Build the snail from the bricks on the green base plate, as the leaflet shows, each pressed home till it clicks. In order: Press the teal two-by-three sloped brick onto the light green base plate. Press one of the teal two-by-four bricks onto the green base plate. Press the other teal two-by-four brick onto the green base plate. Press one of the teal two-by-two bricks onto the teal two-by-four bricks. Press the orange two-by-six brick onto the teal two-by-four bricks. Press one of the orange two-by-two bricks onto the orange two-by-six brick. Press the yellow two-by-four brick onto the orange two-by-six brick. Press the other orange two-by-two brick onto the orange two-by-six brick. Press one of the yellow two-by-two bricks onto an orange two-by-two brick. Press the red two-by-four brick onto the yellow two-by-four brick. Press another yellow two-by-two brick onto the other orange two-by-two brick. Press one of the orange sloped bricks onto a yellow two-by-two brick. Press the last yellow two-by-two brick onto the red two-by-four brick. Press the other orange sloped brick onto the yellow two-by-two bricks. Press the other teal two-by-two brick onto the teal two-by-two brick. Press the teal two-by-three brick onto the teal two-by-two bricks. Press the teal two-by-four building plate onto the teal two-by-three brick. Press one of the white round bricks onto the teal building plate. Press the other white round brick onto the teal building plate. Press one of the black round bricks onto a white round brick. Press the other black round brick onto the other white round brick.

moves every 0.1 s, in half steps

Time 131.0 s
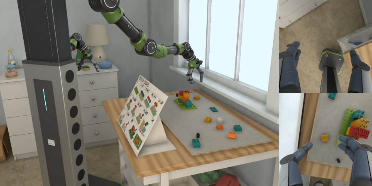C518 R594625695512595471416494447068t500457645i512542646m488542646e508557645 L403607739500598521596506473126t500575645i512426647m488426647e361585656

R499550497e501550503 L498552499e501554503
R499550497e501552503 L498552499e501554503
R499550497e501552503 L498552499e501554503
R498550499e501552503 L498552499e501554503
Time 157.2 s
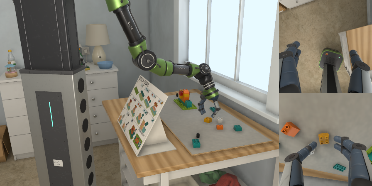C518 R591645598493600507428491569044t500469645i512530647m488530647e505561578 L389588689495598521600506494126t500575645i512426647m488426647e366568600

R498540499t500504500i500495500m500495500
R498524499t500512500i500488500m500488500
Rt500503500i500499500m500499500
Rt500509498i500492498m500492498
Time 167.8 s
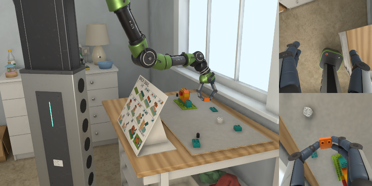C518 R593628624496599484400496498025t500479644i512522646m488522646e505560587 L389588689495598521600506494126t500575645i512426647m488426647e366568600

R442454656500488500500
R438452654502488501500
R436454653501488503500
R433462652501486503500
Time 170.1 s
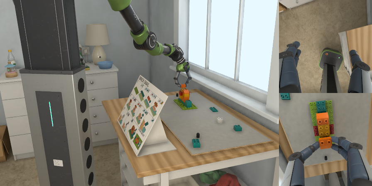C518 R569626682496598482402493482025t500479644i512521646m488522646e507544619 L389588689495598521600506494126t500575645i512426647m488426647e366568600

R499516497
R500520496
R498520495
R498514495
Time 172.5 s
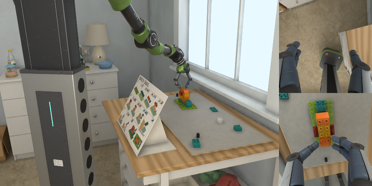C518 R569626681496598482402493483032t500475644i512524646m488525645e509542621 L390588689495598520600506494126t500575645i512426647m488426647e366568600

R509448471502512501500t500495501i500505501m500504501
R526460437506526501500m500505501
R542468403511540501500t500497501i500503500
R556480372516554499500i500502500
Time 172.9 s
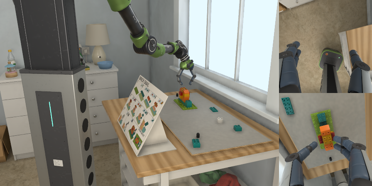C518 R573620673494599486400493495042t500470645i512529647m488529646e507548612 L389588690495598520600506494126t500575645i512426647m488426647e366568600

R564494355517562497500
R565508347518564495500t500499500
R565518347516564494500
R565524347517564492500
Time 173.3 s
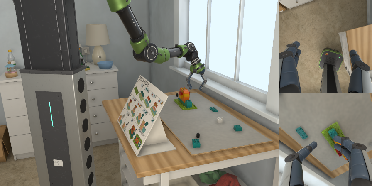C518 R585621646493600501406493534043t500469645i512530647m488530646e507556598 L389588689495598521600506494126t500575645i512426647m488426647e366568600

R565526349515564491500
R565528349514564489500
R565528349512564488500
R565526349511566485500
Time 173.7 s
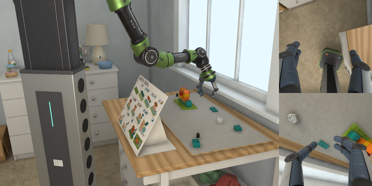C518 R597626622501599511425494566044t500469645i512530647m488530646e508559587 L389588689495598521600506494126t500575645i512426647m488426647e366568600

R562526350511566485500
R562528350509564484500
R562528350507564484500
R564526351506564483500
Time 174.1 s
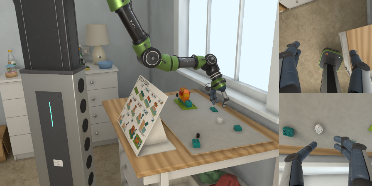C518 R608631597514598514454494589044t500469645i512530647m488530646e511559580 L390588689495598521600506494126t500575645i512426647m488426647e366568600

R562526355504564482500
R559524362504560482500
R552520376501554483500
R540514404500542487500
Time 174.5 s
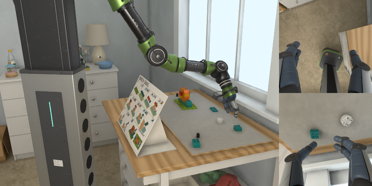C518 R619636574527596509486495599044t500469645i512530647m488530646e518555574 L390588689495598521600506494126t500575645i512426647m488426647e366568600

R526510433500530491500
R512504464
hold
R498498495
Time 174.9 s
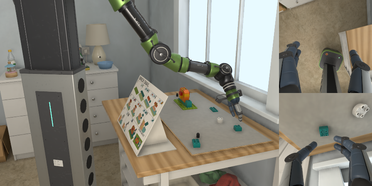C518 R622637568531595506495495600044t500469645i512530647m488530646e523553573 L390588689495598521600506494126t500575645i512426647m488426647e366568600

hold
hold
R498502499 L499504497
R498514499e504514502 L499516497e500516500
R498528499e502530501 L496530498e499532502
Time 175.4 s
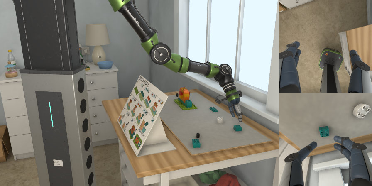C518 R622637568531595506495495600044t500469645i512530647m488530646e523553573 L390589689495598521600506494126t500575645i512426647m488426647e366568600

R498536499e500542500 L496538498e501542503
R498530499e500536500 L496530498e501536503
L498516499
hold
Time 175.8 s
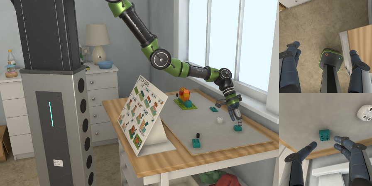C518 R622643568531595506495495600044t500469645i512530647m488530646e523559573 L390594689495598521600506494126t500575645i512426647m488426647e366574600

hold
hold
R497520501
R497540501500502500500
R497546501
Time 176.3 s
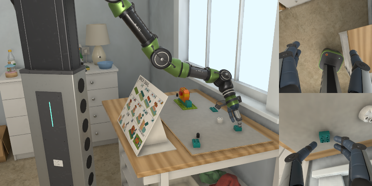C518 R621646568531595506495495600044t500469645i512530647m488530646e525558573 L390595689495598521600506494126t500575645i512426647m488426647e366574600

R498536499t500504500i500496500m500496500
R498522499t500508500i500493500m500493500
R498510499t500508498i500493499m500494499
Rt500502500i500497500m500498500
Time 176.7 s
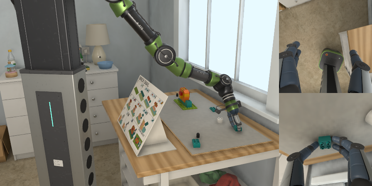C518 R622651568531595506496495600034t500474645i512525647m488525646e529555573 L390595689495598521600506494126t500575645i512426647m488426647e366574600

Rt500504500i500495500m500496500
Rt500498501
Ri500500501m500496500
Rt500511496i500492497m500493498
Rt500525490i500482493m500485495
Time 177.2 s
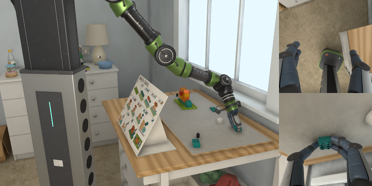C518 R622651568531595506496495600028t500476645i512521647m488521646e529555573 L390595689495598521600506494126t500575645i512426647m488426647e366574600

Rt500531485i500477490m500479491
Rt500528487i500478491m500479492
Rt500526488i500477491
Rt500525489i500478491
R496494498e500494500 L496496498
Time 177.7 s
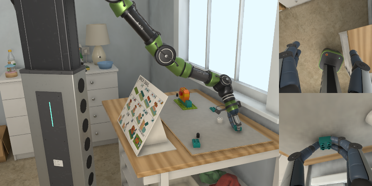C518 R622651568531595506496495600025t500479644i512521646m488521646e529555573 L390595689495598521600506494126t500575645i512426647m488426647e366574600

R496480498m500480492e500482500 L496482498e500482500
R498462499t500525490i500478492e502464501 L496464498e500464500
R498444499e497454501 L498446499e501452503
R496432498e492452498 L498434499e501446507
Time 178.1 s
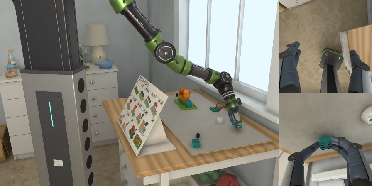C518 R622646568531595506496495600025t500479644i512521646m488521646e528551573 L390590689495598521600506494126t500575645i512426647m488426647e366569601

R496432498e492452498 L498434499e501444507
R496438498e496448500 L496438498e500446504
R498444499e502446501 L496446498e500446500
R498454499e508440502 L498454499e499448497
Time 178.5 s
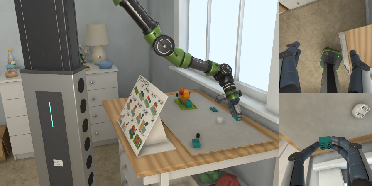C518 R621637568531595506496495600025t500479644i512521646m488521646e527543573 L389580689495598521600506494126t500575645i512426647m488426647e366560601

R498468499t500524490i500479492e514446502 Le500458496
L499486497
hold
hold
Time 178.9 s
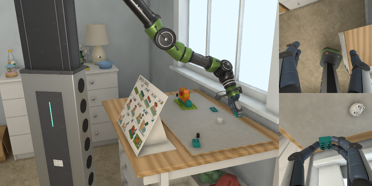C518 R621633568531595506496495600025t500479644i512521646m488521646e529536573 L390576689495598521600506494126t500575645i512426647m488426647e366555600

L496498498
hold
hold
R490498513500492500500
R480498530500480500500
